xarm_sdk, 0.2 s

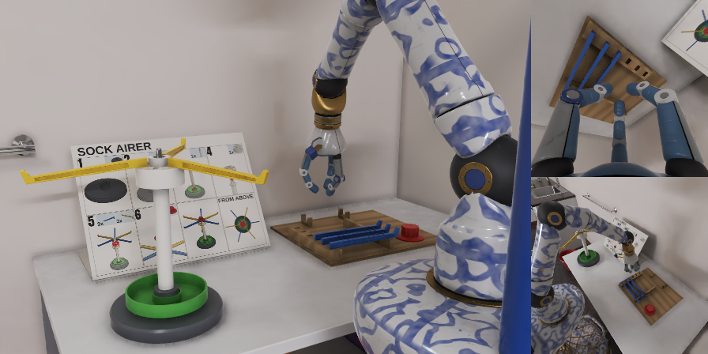R 528 -180 917, 14 -11 -98, 97 -16 16, 23, tips 0 -20 146, 17 10 146, -17 10 146. Base. Camera -266 741 1217, 72 -66 -22, -68 -73 -1
arm.set_servo_cartesian([527.6, -179.6, 916.9, 170.8, 5.1, 79.9])
arm.set_gripper_position(139)
arm.move_thumb(0.0, -19.6, 146.3)
arm.move_index(16.9, 10.2, 146.1)
arm.move_middle(-17.1, 9.7, 146.5)
base.move(0.0, 0.0, 0.0)

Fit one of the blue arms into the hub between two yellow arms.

arm.set_servo_cartesian([522.9, -200.0, 872.2, 177.1, 8.5, 74.9])
arm.set_gripper_position(138)
arm.move_thumb(0.0, -20.2, 146.4)
arm.move_index(16.5, 9.4, 146.1)
arm.move_middle(-16.9, 10.0, 146.4)
base.move(0.2, 0.2, 0.0)
